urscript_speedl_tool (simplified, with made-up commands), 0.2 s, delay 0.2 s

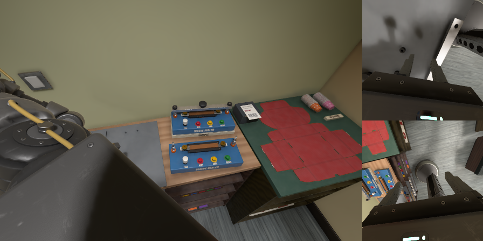R 427 229 -16, 0 100 0, 23 0 -97, 110. L -323 653 285, 0 100 0, 26 0 -97, 43. Head 40 49. Camera 1594, 0 75 66, 100 0 0

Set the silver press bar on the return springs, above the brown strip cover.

right: speedl(in_tool([0.000, 0.000, 0.000, 0.00, 0.00, 0.00]), a=5)
right: rq_move(0)
left: speedl(in_tool([-0.085, 0.106, 0.047, 0.00, -0.01, 0.06]), a=5)
left: rq_move(156)
set_head([0.00, 0.00])
